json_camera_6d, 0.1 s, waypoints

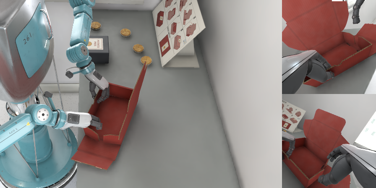R -198 114 1207, 14 33 93, 99 -1 -15, 60, tips 15 9 125, 21 84 126, 4 84 125. L -184 25 1382, -16 78 60, -97 -24 6, 0, tips 13 -39 124, 20 -51 124, 5 -53 123. Base. Camera 1956, 11 -60 -79
{"right": {"position": [-0.198, 0.114, 1.207], "rotation": [0.042, -0.944, 0.326, 0.989, -0.007, -0.146], "gripper": 0.060, "thumb": [0.015, 0.009, 0.125], "index": [0.021, 0.084, 0.126], "middle": [0.004, 0.084, 0.125]}, "left": {"position": [-0.184, 0.025, 1.382], "rotation": [-0.194, 0.570, -0.798, -0.968, -0.243, 0.062], "gripper": 0.000, "thumb": [0.013, -0.039, 0.124], "index": [0.020, -0.051, 0.124], "middle": [0.005, -0.053, 0.123]}, "base": [0.000, 0.000, 0.000]}

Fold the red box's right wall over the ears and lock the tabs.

{"right": {"position": [-0.196, 0.112, 1.210], "rotation": [-0.053, -0.935, 0.350, 0.989, -0.098, -0.112], "gripper": 0.059, "thumb": [0.015, 0.009, 0.124], "index": [0.021, 0.084, 0.125], "middle": [0.004, 0.083, 0.125]}, "left": {"position": [-0.186, 0.027, 1.390], "rotation": [-0.189, 0.580, -0.792, -0.967, -0.249, 0.049], "gripper": 0.000, "thumb": [0.018, -0.065, 0.113], "index": [0.020, -0.036, 0.117], "middle": [0.005, -0.048, 0.121]}, "base": [0.000, 0.000, 0.000]}
